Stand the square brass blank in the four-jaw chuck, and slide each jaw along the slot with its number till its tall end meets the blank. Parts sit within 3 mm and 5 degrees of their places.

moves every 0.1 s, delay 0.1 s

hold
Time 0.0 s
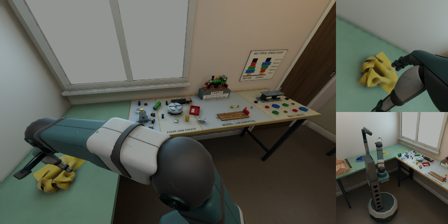C537 R393607306500600499406500533096t515488623i524605624m506606625e505546272

hold
Ri501500500
Ri502500500m501500500
Rm502500500
Rm502500500
hold
Ri501500500
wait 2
R500498500
R500493500e500493500
R500486500e500485500
R501479500e500479500
R501475500e501478500
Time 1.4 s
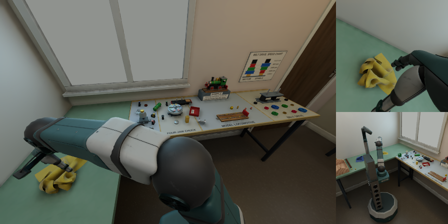C537 R393607306500600499406500533096t515488623i524605624m506606625e505547272

R500473500e501478500
R500476500e500479500
R500479500e500479500
R500479500e500479500
R500479500e500479500
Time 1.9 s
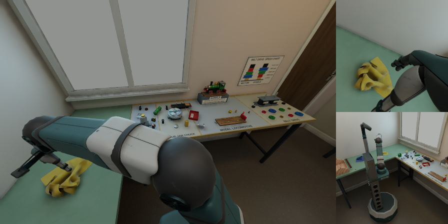C537 R393606306500600499406500533096t515488623i524605624m506606625e505547272

R500480500e500479500
R500480500e500479500
R500479500e500479500
R501478500e500479500
R500479500e500479500
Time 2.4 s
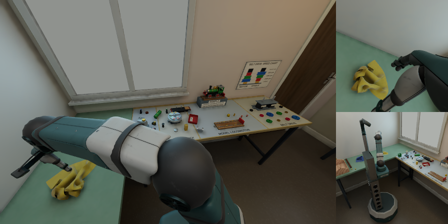C537 R393606306500600499406500533096t515488623i524605624m506606625e505547272

R500483500e500479500
R500490500e499484500
hold
hold
hold
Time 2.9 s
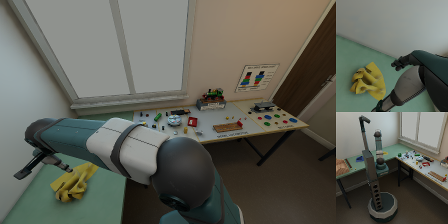C537 R393608306500600499406500533096t515488623i524605624m506606625e505546272

hold
hold
R505500503500501500500t500509501i500487501m500491500
R512501507500502500500t500511501i500485501m500488500
R522503515500504500500t500514501i500487500m500488500
R531504522500505500500t500512500i500489500m500488500
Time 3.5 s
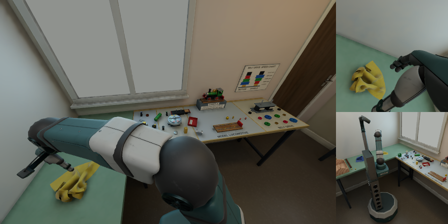C537 R394608307500600499406500534092t515493624i524598626m506602625e507545272

R540506527500507499500t500512500i500488500m500488500
R545506531500508499500t500512500i500488500m500488500
R548507533500509499500t500511500i500495500m500488500
R548507534501509499500t500504500i500496500m500495500
R548507533501510499500t500503500m500496500
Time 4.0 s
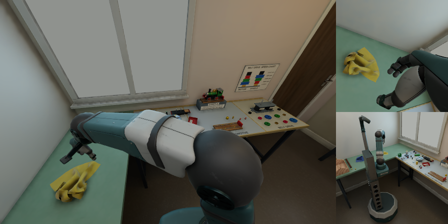C537 R415611321500600499411501546052t515513624i524578625m506581625e519540271

R548507533500510499500t500500499
R548507534500511499500t500508499i500496499m500495499
R548507535500511499500t500503500i500498500m500498500
R549507535500511499500t500501500i500501500m501500500
R549507534500511499500m500502500
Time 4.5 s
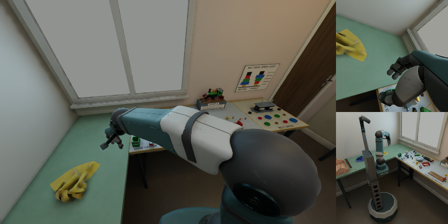C537 R439615337501600500422501563040t515519624i524574625m506575625e530538269

R549507535500512499500t500498500m500501500
R549507535500512499500
R549507535500512499500
R550507534500513499500
R550507534500513499500
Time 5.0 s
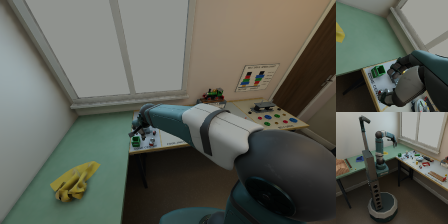C537 R464619354502600499438502578044t515517624i524577625m506577625e535537268

R550507535501512499500
R550508535501512499500
R550508534500512499500
R550507534500512499500
R550507535500512499500
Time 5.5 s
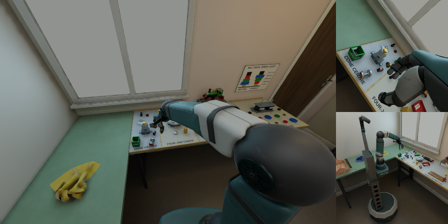C537 R489623371503600499457502590044t515517624i524577625m506577625e536538272

R550507535500512499500
R551508534500511499500
R551507534500511499500
R550507533500510499500
R546507530500509499500
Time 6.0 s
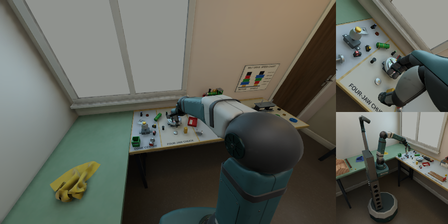C537 R513627388504600497477504597044t515517624i524577625m506577625e537540282

R540506526501508499500
R529504519501505499500
R518502512500503499500
R509501506
hold
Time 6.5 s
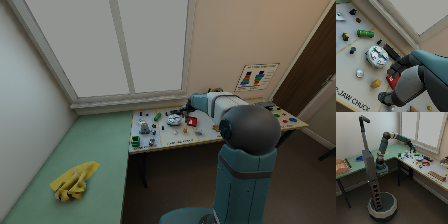C537 R530629400504600497489504599044t515517624i524577625m506577625e540543291

hold
hold
R502504502
R503509505
R505518511501499499500
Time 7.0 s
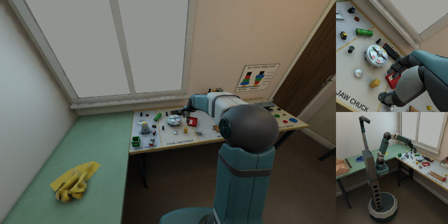C537 R532631401505600497489504599044t515517624i524577625m506577625e540543292

R507527516501498498500
R509535521501497497500
R510539523501497497500
R510540524501497496500
R510539523501497496500
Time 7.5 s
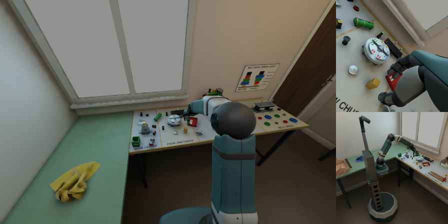C537 R536647411509600498485504599044t515517624i524577625m506577625e540549305

R509536521501497497500
R508532518501498497500
R506522513501498498500
R504513508
R502505503
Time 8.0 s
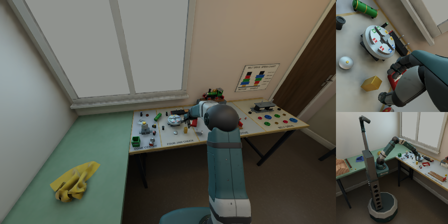C538 R540663420514599499481504598044t515517624i524577625m506577625e541560319

hold
hold
R500500500
hold
R497503499500499500500
R494506499500498499500
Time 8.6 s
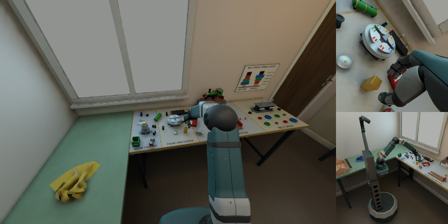C537 R540664421514599499481503598044t515517624i524577625m506577625e542561320

R492513499500497499500
R493518499
R496520499500499500500
R498518500
R500513500
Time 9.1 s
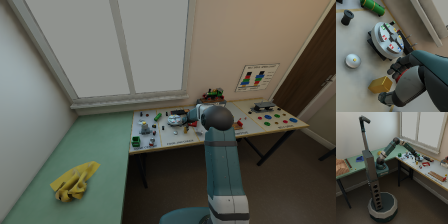C537 R537672420516599500478504597044t515517624i524577625m506577625e540564322

R500507500
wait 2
R500500500
hold
Rt500505500i500495500m500495500
hold
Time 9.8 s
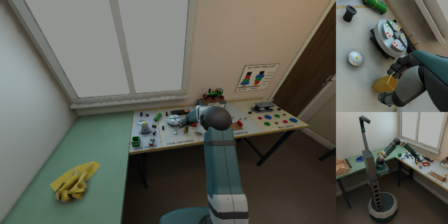C537 R537675420515599500478504597044t515517624i524577625m506577625e540566324

Ri500495500m500495500
Rt500504500i500495500m500495500
Ri500495500m500495500
Rt500503500i500495500m500495500
Rt500503500i500495500m500495500
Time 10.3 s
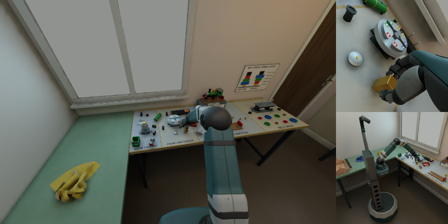C537 R537675420515599500478504597029t515524624i524568625m506568625e540566324

Rt500503500i500495500m500495500
Rt500504500i500495500m500495500
Rt500504500i500495500m500495500
Rt499500500i500499500m500499500
Rt500508498i499496499m500497498
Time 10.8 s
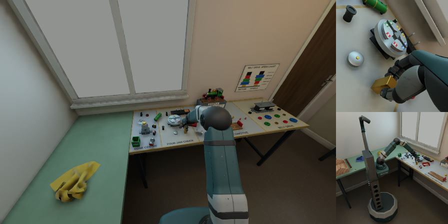C537 R537675420515599500478503597021t515526625i524562626m506562626e540566324

Rt501517495i498493497m500493496
Rt502523493i498490496m500491495
Rt502521493
Rt502522493i499489496m499490496
Ri499489497
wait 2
R500496500
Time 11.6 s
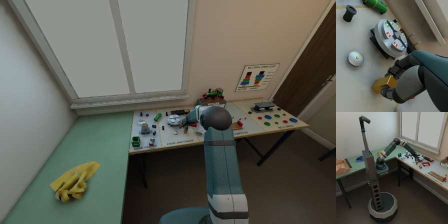C537 R537675420515599500478503597019t515528624i524561625m506562625e540566324

R500491500
R501482500
R502473499
R504463496500501500500
R508459492
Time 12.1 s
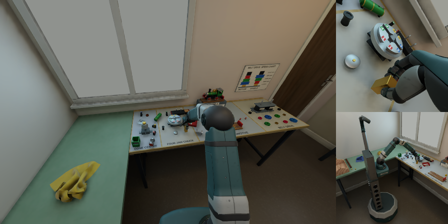C538 R537668420516599500478504597019t515528624i524561625m506562625e541563321

R517463484501503500500
R525472476501505500500
R531483470500506500500
R532493468500506500500
R524499475500505500500
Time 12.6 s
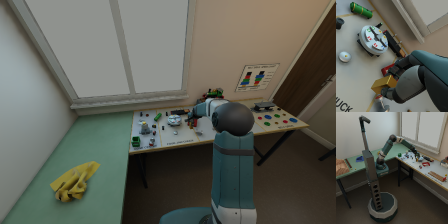C537 R547652410515599500484502599019t515528624i524561625m506562625e544551308

R516500484500503500500
R508499493
hold
hold
R501500500
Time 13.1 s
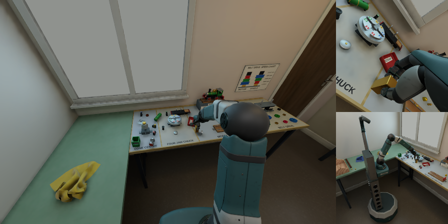C538 R554652402516599500489502599019t515528624i524561625m506562625e546548302

B501500501
B505500510
R500499500 B514500527
R498499501 B523501546
B529502559
B532502563
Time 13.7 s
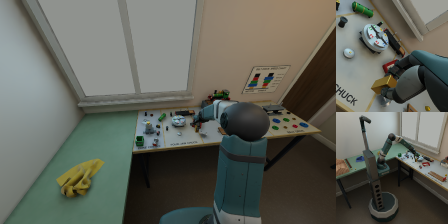C537 R554652403516599500489502599019t515528624i524561625m506562625e546548303

R500499499 B531502559
B526501550
B518501535
R501498498 B509500517
B508500507
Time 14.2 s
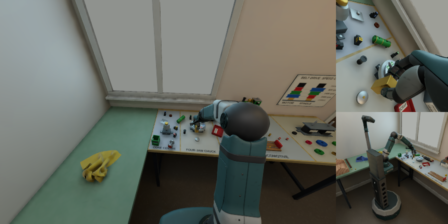C538 R554652402516599499489502599019t515528624i524561625m506562625e546548302

R501499499t503521493i498489496 B518500508
B533501517
B546501524
B556502528
R500499500 B561502530
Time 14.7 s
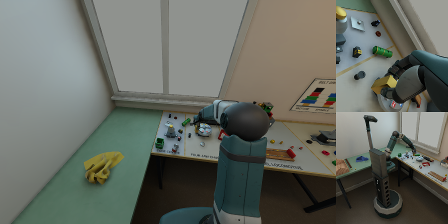C537 R554652402516599500489502599018t516528624i524561625m506562625e546548302

B561502530
B557502528
B550501525
B539501519
R501498499 B525501513
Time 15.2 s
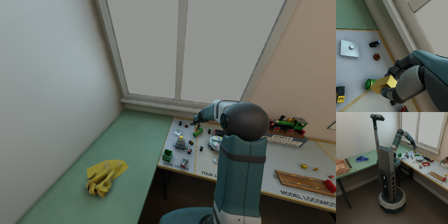C538 R554652402516599500489502599018t516528624i524562625m506562625e546548302

B510500506
hold
hold
hold
hold
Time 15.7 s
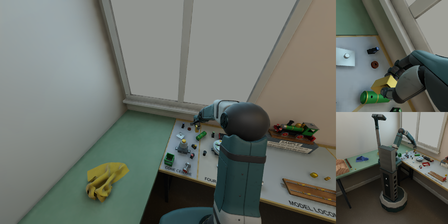C537 R555652403516599500489502599018t516528624i524561625m506562625e546548303

hold
hold
R504498497500501500500 B500500500
R510497493500502500500
R520495487500504500500
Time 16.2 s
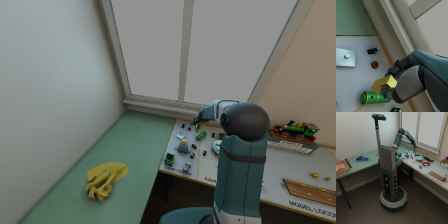C538 R555652402516599500490502599018t516528624i524562625m506562625e546548302

R528493481500506500500
R536492476501508500500
R541492473501509500500
R544495472500510500500
R544500472500510500500
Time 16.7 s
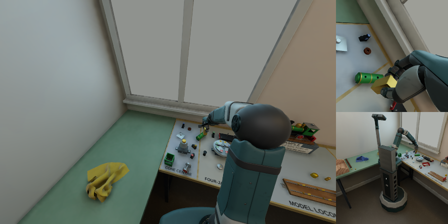C537 R570648392516599499501501600018t516528624i524562625m506562625e549544294

R543506472500511500500
R543510472500511499500
R540511475500509499500
R535510478500508499500
R525507484500506500500
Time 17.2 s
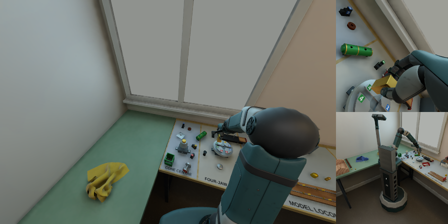C537 R591652378515599497520500598018t516528624i524562625m506562625e554543289

R516505489500504500500
R508502495
Ri498488496m500491497
R501499499
hold
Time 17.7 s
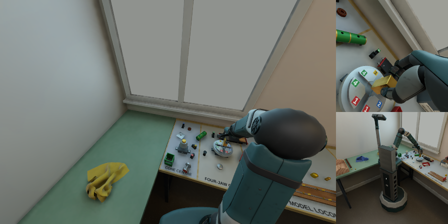C538 R598654373515599496526500596018t516528624i524561625m506562625e556543288

R500499500500500500500
R500499500
R500501500
R500503499501500500500
R499506498501501500500
R498509498
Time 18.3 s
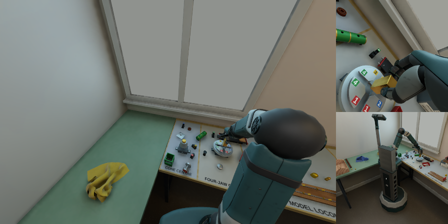C537 R599655373516599496526500596018t516528624i524561625m507562626e557543289

R499509499501500500500
R500508500
R500507500
R500506500
R500505500
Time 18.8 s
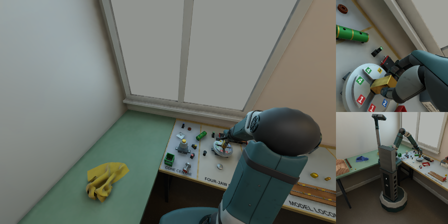C537 R598660373516599497527499596018t516528624i524561625m507562626e558544291

R500504500
hold
R500501500
hold
hold
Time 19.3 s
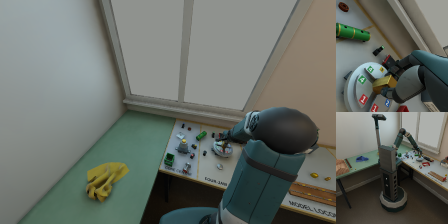C538 R598662373516599497527499596018t516528624i524561625m507562626e558545292

hold
R500501500
R500503500
R500503500
R500503500t502521494m499490496
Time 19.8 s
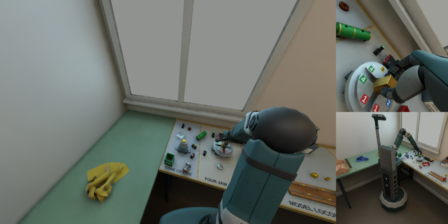C538 R598663373516599497527499596018t516528624i524562625m507562626e559545293

hold
hold
hold
Rt501511497i499494498m499495498
Rt500500499i500499500m500499500
Rt500498500i500502500m500502500
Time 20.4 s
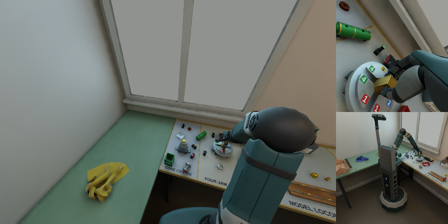C537 R598663373516599497527499596019t516528624i524562626m507562626e559545293

Rt500496500i500504500m500504500
Rt500493500i500510499m500510499
R500501500t500493500
Rt500498500i499506500m500506500
Ri499501500m500501500
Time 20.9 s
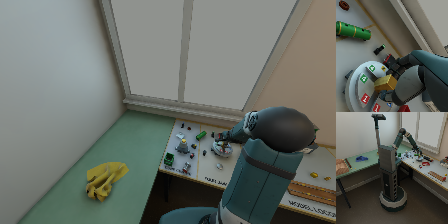C537 R598664373516599497527499596036t516520624i525571625m507571625e559545293

hold
Rt499501500
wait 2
R500496500
R500491500
R498482502499499500500
R495473505499497499500
R490465510497493498500
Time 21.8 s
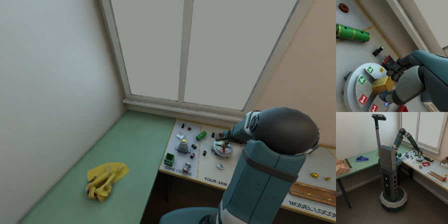C537 R598661373516599497527499596035t515522624i524571625m507572625e558544291

R484460515496489497500
R478462520494485496500
R474467523493483496500
R472477525493482495500
R472487526494482495500
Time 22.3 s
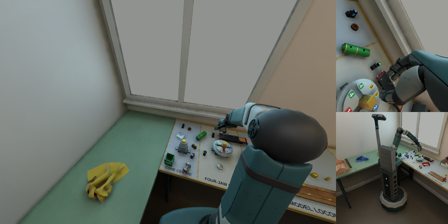C537 R589641381523597493505506600035t515522624i524571625m507572625e552541286

R471495526494482495500
R471499526494482495500
R470500525495482495500
R470500525495482495500
R471500525495482495500
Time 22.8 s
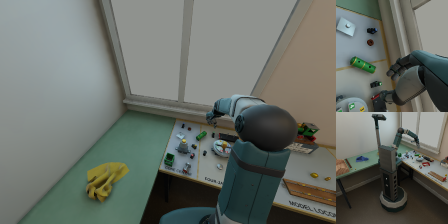C537 R575637394535593492474518595035t515522624i524571625m507572625e550544294

R471501526495482495500
R470501526495482495500
R469501525495482495500
R469501526495482495500
R470501526495482495500
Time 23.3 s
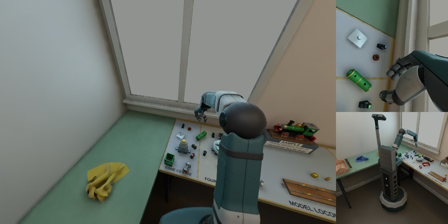C537 R562637406545589495449530581035t515522624i524571625m507572625e546551307

R470501526495482495500
R470501526496482495500
R471507525496483495500
R472516524496483496500
R474528523496484496500
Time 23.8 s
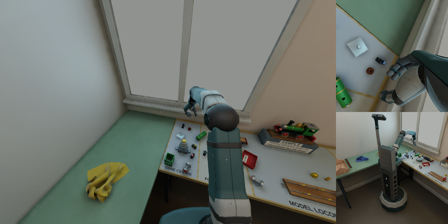C537 R545638422554584505428543554035t515522624i524571625m507572625e541562320

R476537521497486496500
R480540518498488497500
R482537515498489497500
R488527510498492498500
R492517506499496499500
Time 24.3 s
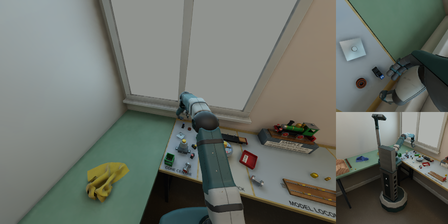C537 R534656433557581513420551532035t515522624i524571625m507572625e535579333

R496508503
hold
hold
hold
hold
R501504502
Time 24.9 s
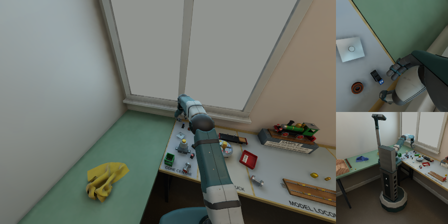C537 R532661434557581515419552529035t515522624i524571625m507572625e534583336

R503510504
R505518508500501500500
R505524510500502500500
R504527508500502500500
R503525505
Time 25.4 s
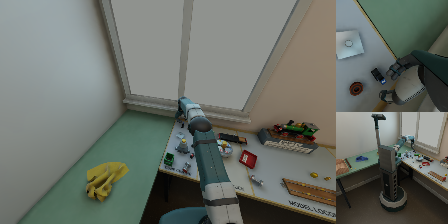C538 R533669438557581513420552530035t515522624i524571625m507572625e535590339

R501521502
R500518501
R500512500
R500506500
R500502500
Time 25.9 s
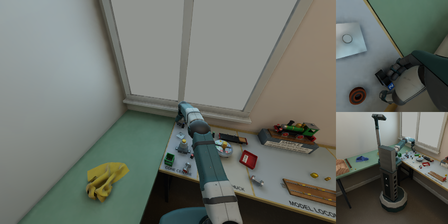C538 R534678438557581513420552530035t515522624i524571625m507572625e535596341

hold
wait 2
Rt500504500i500496500m500495500
hold
Rt500504500m500495500
Rt500503500i500496500m500495500
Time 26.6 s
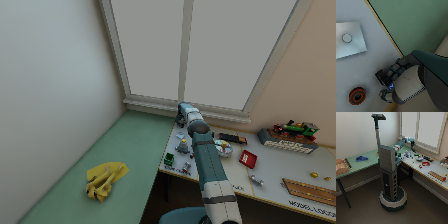C537 R534679439557581513420552531029t515524624i524569625m507568625e535597341

Rt500503500m500495500
Rt500503500i500496500m500495500
Rt500503500i500496500m500495500
Rt500503500i500496500m500495500
Rt500504500i500496500m500495500
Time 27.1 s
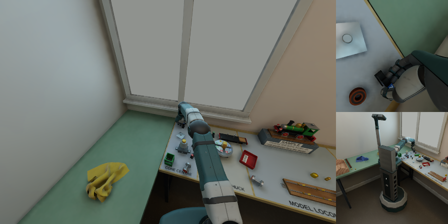C537 R534679439557581513420552531019t515528624i524564625m507561625e535597341

Rt500499500i500501500m500495500
Rt500506498i500498499m499497498
Rt501514496i499495498m499495497
Rt502520493i499491497m499493495
Rt502517495
